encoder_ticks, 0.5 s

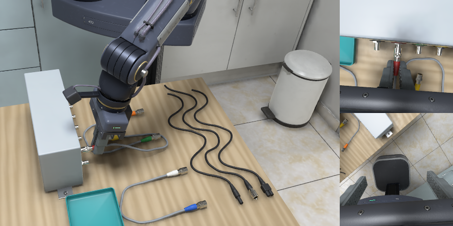R joints -29 21 -3 87 -17 82 31, 434 -95 314, 0 0 -100, 0 -100 0, 110. L joints 3 61 12 64 -25 51 -40, 641 122 51, 13 -20 -97, -83 -56 0, 10. Torso joints 535. Camera 1209 352 714, -73 -11 -67, -23 97 10
1717,2290,2019,3035,1853,2978,2396,110,2077,2742,2184,2777,1765,2624,1597,10,535

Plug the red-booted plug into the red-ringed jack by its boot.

1718,2291,2019,3034,1854,2977,2396,110,2067,2752,2187,2761,1767,2622,1602,0,535
